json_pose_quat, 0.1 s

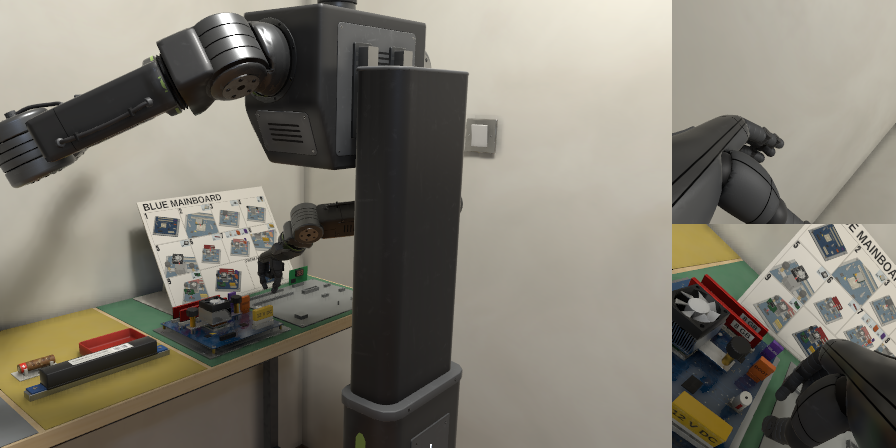R 374 -144 896, 8 -1 -100, 100 -3 8, 8, tips 13 25 104, 13 54 105, 5 36 61, -8 34 52, -18 33 48. L 582 73 1306, -12 -98 17, -96 7 -27, 81, tips 13 10 103, 18 -89 104, 3 -89 105, -11 -90 102, -24 -88 86. Base. Camera -622 763 1330, 64 -74 -21, -75 -66 2
{"right": {"position": [0.374, -0.144, 0.896], "rotation": [0.030, 0.717, 0.696, 0.025], "gripper": 0.008, "thumb": [0.013, 0.025, 0.104], "index": [0.013, 0.054, 0.105], "middle": [0.005, 0.036, 0.061], "ring": [-0.008, 0.034, 0.052], "little": [-0.018, 0.033, 0.048]}, "left": {"position": [0.582, 0.073, 1.306], "rotation": [0.497, 0.354, -0.536, 0.583], "gripper": 0.081, "thumb": [0.013, 0.010, 0.103], "index": [0.018, -0.089, 0.104], "middle": [0.003, -0.089, 0.105], "ring": [-0.011, -0.090, 0.102], "little": [-0.024, -0.088, 0.086]}, "base": [0.000, 0.000, 0.000]}

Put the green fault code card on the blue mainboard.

{"right": {"position": [0.409, -0.199, 0.905], "rotation": [0.029, 0.714, 0.699, 0.024], "thumb": [0.013, 0.024, 0.104], "middle": [0.005, 0.036, 0.062], "ring": [-0.008, 0.034, 0.054], "little": [-0.018, 0.033, 0.050]}, "left": {"position": [0.583, 0.073, 1.306]}}
